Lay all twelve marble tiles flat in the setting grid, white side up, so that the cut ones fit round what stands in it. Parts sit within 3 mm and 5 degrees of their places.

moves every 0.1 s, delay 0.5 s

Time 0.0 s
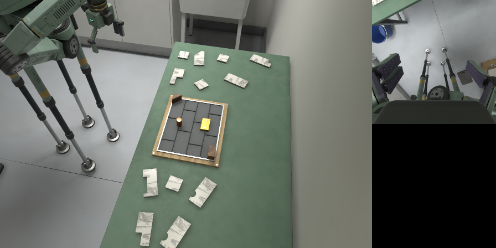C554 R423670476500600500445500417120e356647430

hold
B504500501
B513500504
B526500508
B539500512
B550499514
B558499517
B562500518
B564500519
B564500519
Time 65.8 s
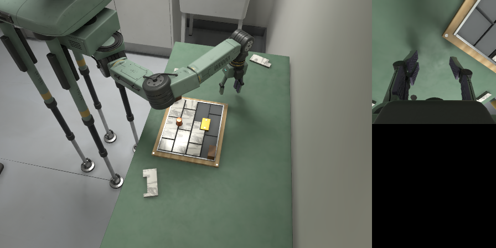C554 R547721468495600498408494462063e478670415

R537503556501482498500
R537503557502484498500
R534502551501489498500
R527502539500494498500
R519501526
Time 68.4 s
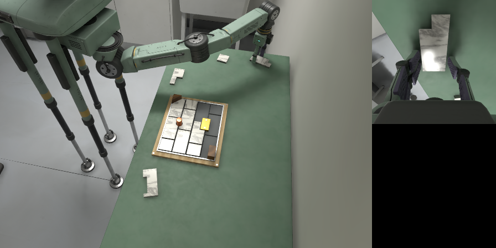C554 R586729528500600500445500416053e509680482

R499475499
R491464489500503500500
R476464472499509500500
R464474456499516501500
R459486450499521502500
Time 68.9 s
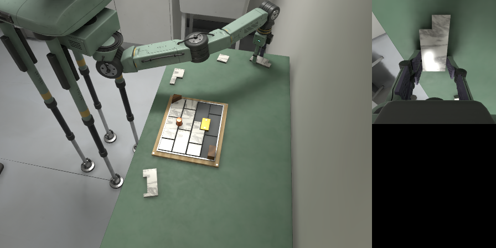C554 R586729528500600500445500416049e509679482

R456495447499524503500
R454499446499525503500
R454500445499526503500
R454500446499526504500
R455500447499526504500
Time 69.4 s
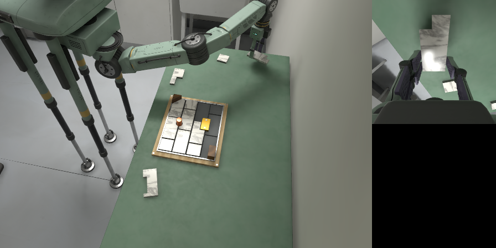C554 R578715518501600499436500423049e506671466

R455500448499525503500
R455500447500525503500
R455500447500525503500
R455500447500525504500
R455500447500523503500
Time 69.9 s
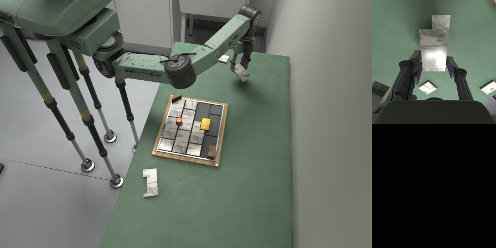C554 R555714490497600498409496459049e491667431

R459500453500518503500e446496474
R466500461500511502500
R478500475
R491500488499501501500
hold
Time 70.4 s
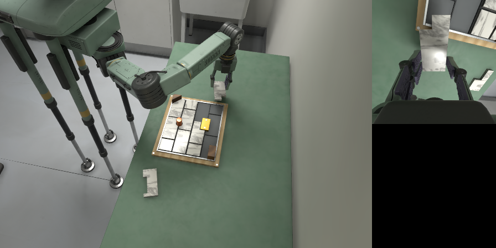C554 R531714463492600500400492503049e465665408

R500500500
hold
R500506500
R500518500
R500524500
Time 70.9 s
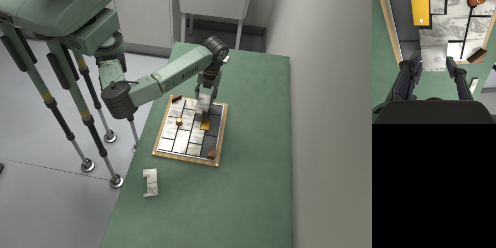C554 R517714446490600502403490520049e446664399

R500522500501500500500
R500515500
R500510500
R500506500
hold
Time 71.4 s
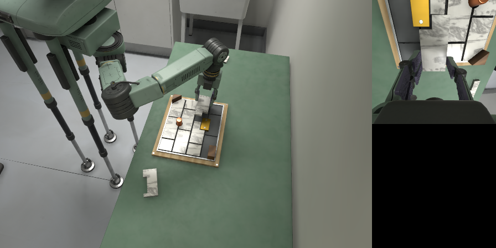C554 R517717446490600501403490520049e446666399

hold
R500500500500500500514
hold
hold
hold
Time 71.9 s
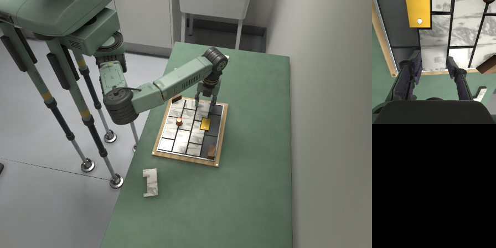C554 R517725446490599502403490520049e446670397

hold
hold
R500499501
R502490505
R505481513500501500500
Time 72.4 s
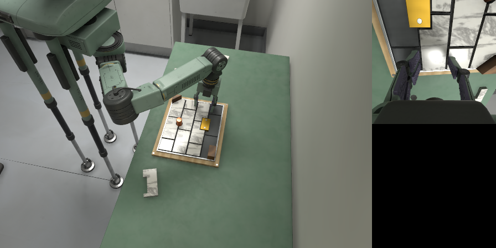C554 R517725446490600502403490520063e446670397

R511484531500502499500
R516494548500503499500
R519501558499504498500
R519503560499504498500
R519503557500504498500
R519503557500505497500e542503529
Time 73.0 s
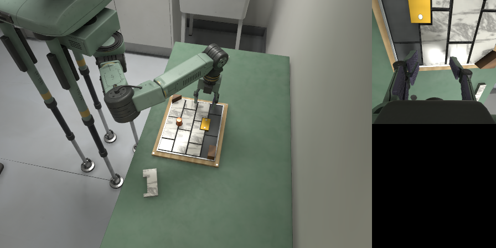C554 R518721449490600502403490521063e448668399

R519504557500505497500e543511531
R519504559500504497500e542508536
R520504558500504497500
R520504559500505497500
R520504558500505497500
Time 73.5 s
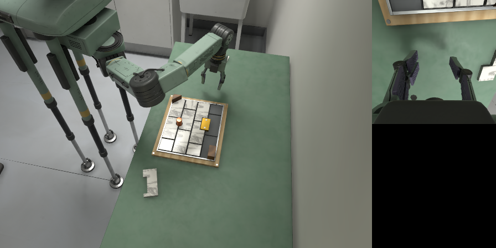C554 R528720480493600501404493528063e473663414

R519503555500504497500
R516503547
R511503534500501499500
R506501517
R503500505
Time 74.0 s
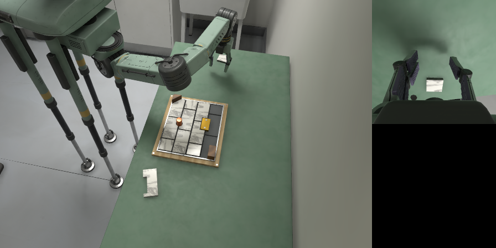C554 R538722508497600500407497535063e490665432

hold
hold
R500509500
R500516500
R500515499
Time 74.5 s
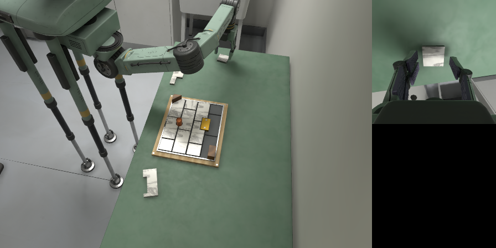C554 R544724529499600500408499539063e500665450

R500509499
R500504500
hold
hold
hold
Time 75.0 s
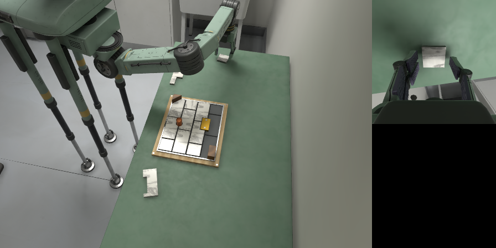C554 R545728529500600500408500539063e501667450

R500500500500500500477
hold
hold
hold
hold
hold
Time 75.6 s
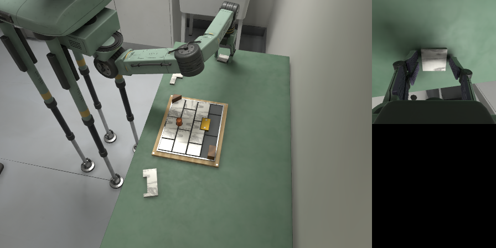C554 R545729529500600500408500539063e501668450

hold
hold
R500492499
R499477499
R498467488500499500500
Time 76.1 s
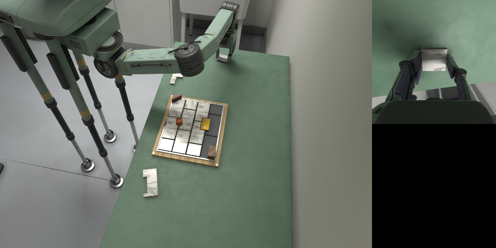C554 R545729529500600500408500539049e501668450

R495465468500498500500
R492473450501497502500
R490484441501496503500
R489494438500495503500
R489499436500495503500
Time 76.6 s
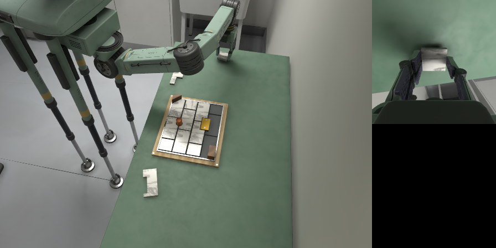C554 R544723529500600500408500539049e500666450

R490500437500496503500
R489501435500496503500
R489501436500495503500
R489500437500495503500
R490500436500495503500
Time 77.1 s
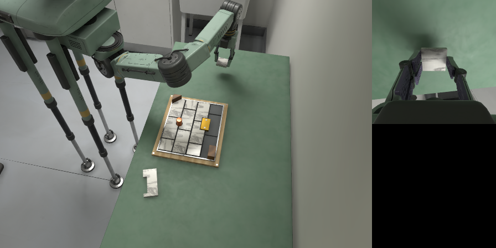C554 R540713501498600501406497533049e488662431

R490500437500496502500
R491500443500497502500
R492500455
R495501471
R498500487
